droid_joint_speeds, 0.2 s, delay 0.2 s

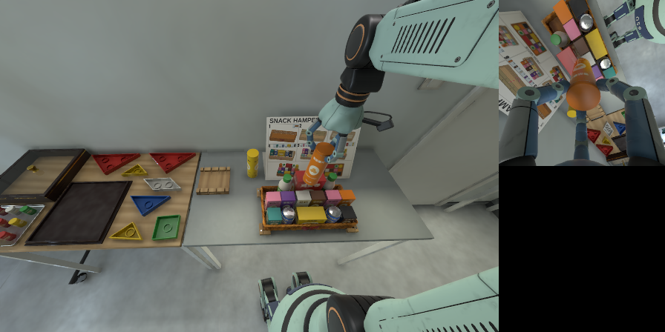R joints 10 -8 106 1 73 -123, 350 -59 1151, 0 -1 -100, -39 92 -1, 44, tips 0 -29 146, 28 16 146, -26 14 146. Torso joints 248. Base. Camera 49 200 1490, 62 -9 -78, -14 -99 0

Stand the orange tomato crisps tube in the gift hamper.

[-0.54, 0.24, -0.18, -0.06, -0.06, 0.13, 0.79, 0.000, 0.000, 0.000, 0.000, 0.000, 0.000, 0.000, 0.000, 0.000, 0.000, 0.000, 0.000, 0.00]
